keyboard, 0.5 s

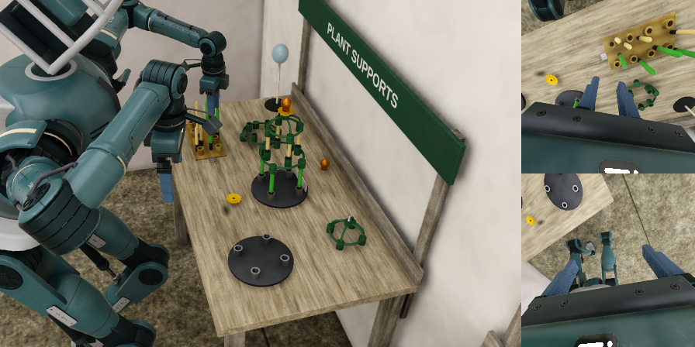R -142 680 829, 0 100 0, -1 0 -100, 110. L -108 911 1442, 0 100 0, 25 0 97, 31. Base. Camera 1740, 2 63 78, 100 -4 0

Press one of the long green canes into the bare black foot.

L> a11 f28 w26 e1
